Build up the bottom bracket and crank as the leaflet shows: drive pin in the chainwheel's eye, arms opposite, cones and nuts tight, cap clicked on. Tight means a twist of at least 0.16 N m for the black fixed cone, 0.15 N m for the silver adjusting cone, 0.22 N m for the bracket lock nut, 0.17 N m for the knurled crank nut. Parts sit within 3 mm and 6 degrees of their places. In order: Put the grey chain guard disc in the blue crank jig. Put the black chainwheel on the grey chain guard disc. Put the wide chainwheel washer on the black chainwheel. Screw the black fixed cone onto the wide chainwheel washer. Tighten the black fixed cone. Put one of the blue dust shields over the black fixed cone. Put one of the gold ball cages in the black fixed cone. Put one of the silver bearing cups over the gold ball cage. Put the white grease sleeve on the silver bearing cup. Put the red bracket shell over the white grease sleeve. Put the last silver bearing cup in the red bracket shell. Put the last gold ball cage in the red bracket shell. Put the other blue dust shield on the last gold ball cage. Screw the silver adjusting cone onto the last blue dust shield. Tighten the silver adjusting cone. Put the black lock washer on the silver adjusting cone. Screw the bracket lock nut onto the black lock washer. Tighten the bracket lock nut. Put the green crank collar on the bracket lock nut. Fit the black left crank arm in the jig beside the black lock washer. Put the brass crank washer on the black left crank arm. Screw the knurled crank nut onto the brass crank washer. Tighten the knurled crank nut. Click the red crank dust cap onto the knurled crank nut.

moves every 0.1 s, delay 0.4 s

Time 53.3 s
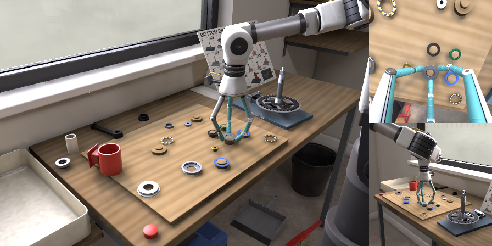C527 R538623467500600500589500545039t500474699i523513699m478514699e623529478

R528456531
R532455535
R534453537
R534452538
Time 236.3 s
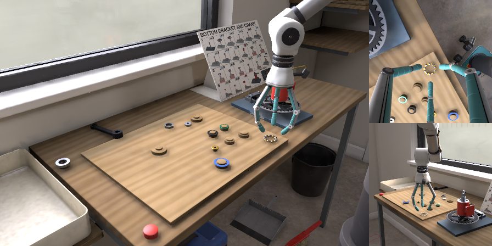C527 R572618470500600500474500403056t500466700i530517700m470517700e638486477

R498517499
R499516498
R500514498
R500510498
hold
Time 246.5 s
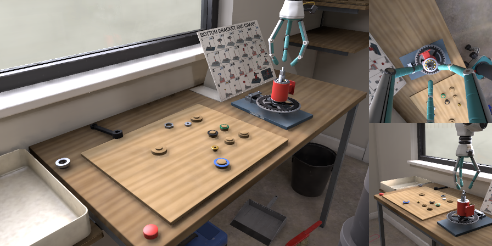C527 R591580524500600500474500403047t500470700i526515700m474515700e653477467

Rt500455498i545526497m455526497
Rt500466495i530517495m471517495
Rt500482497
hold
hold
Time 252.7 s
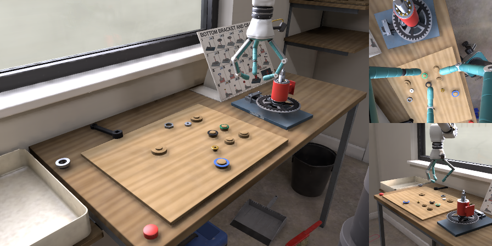C527 R557590487501600500492500400049t500469669i527515669m473515669e640483476

R468525439500491500500
R471525437500492501500
R475526436500493500500
R479527436500494500500e453530501
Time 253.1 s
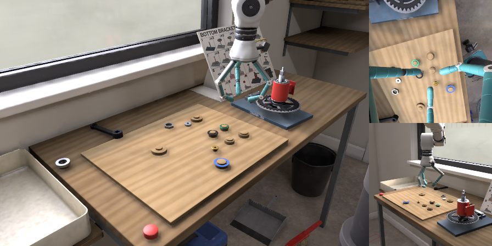C527 R544600473500600500501500400049t500469669i527515669m473515669e625492482

R483529441500495500500e454528498
R486531449500496501500
R491531464
R496528479
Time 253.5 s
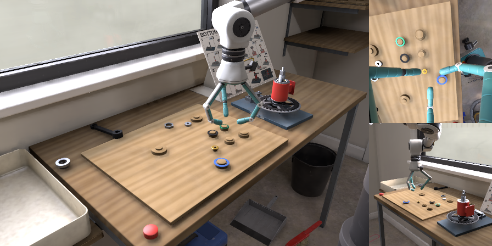C527 R533610451500600500511500401049t500469669i527515669m473515669e609503484

R499519491
R501509496
hold
hold
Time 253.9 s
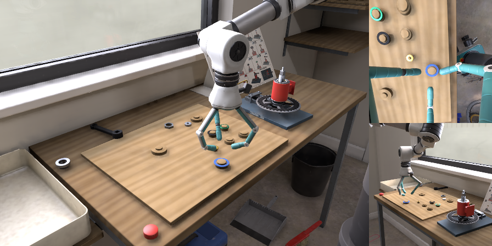C527 R528621435500600500515500401049t500469669i527515669m473515669e595513484

hold
hold
hold
R501499499
hold
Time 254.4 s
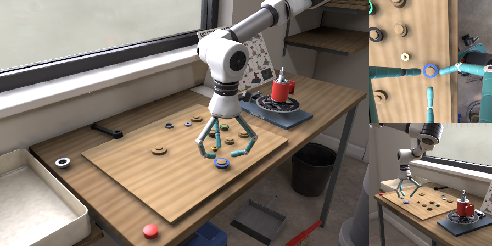C527 R528624434500600500515500401049t500469669i527515669m473515669e592515483

hold
R502505500
R502512500
R502517500
R502517500
R501515499
R501513499
R501509499
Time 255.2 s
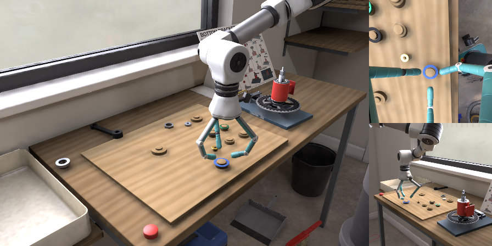C527 R528626435500600500515500401049t500469669i527515669m473515669e593516483

hold
hold
hold
hold
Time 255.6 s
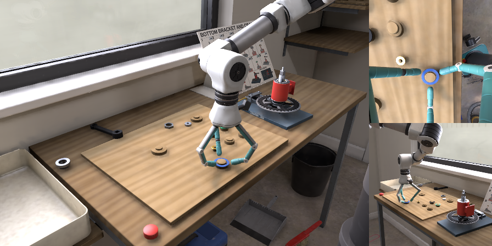C527 R528632435500600500515500401049t500469669i527515669m473515669e592518482

Rt500505499i496498499m504498499
hold
Rm504498499
Rt500505499i495497499m505497499
Rt500501499m501500499
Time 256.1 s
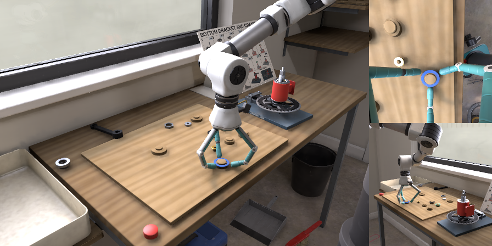C527 R529633435500600500515500401049t500469669i527515669m473515669e592519482

Rt500502499i498499499m502499499
Rt500504498i495497497m505497497
Ri497498498m505497498
hold
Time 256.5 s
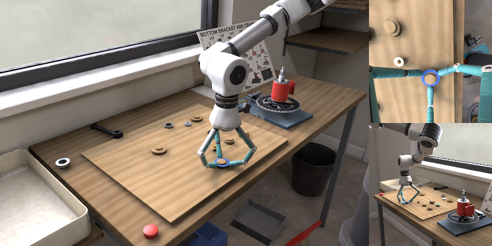C527 R529633435500600500515500401039t500475668i523513668m477513668e592519482

Ri497498499
Ri496498499m504498499
hold
hold
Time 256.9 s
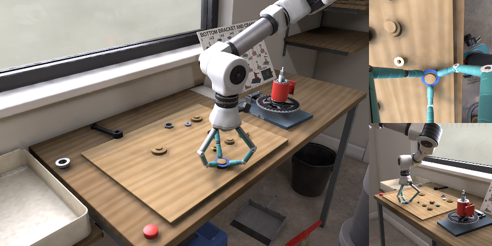C527 R528633435500600500515500401036t500476666i521512666m479512667e592519482

R500497499
R500492499
R500483499
R501474500
R504466508
R507461520
R511460535
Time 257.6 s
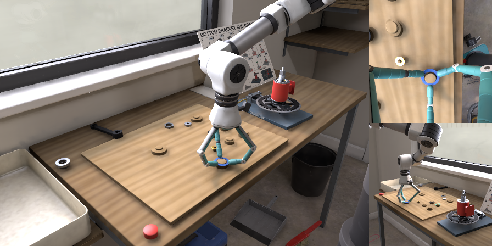C527 R528632435500600500515500401035t500477666i521512667m479512667e592519482

R515461548
R519463556
R522465559
R526467559i498499499m503499499
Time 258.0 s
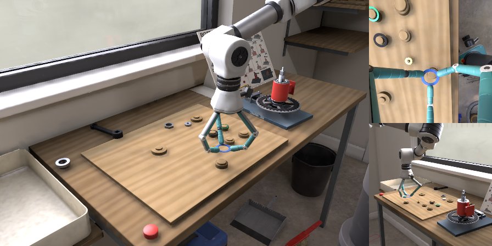C527 R530621439499600500515500401034t500477666i521512667m479512667e596514483

R529468559
R534470557
R538471555
R541471553
